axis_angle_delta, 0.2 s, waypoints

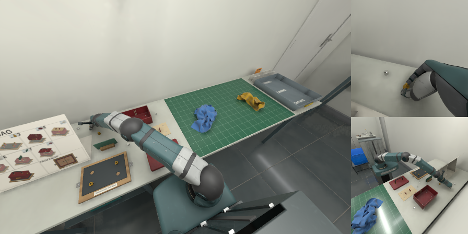R 714 518 16, 3 60 -80, 100 -5 0, 6, tips 15 32 125, 15 63 126, 6 44 74. Base. Head -23 49. Camera 12 143 712, 60 -25 -76, -39 -92 0

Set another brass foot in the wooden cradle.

rotation: -0.49 -0.41 -0.77 0.1; gripper: 0.0; thumb: 0.0 0.6 -0.2; index: 0.1 -0.5 -0.2; middle: 0.0 0.0 -0.1
base: 0.0 0.0 0.0
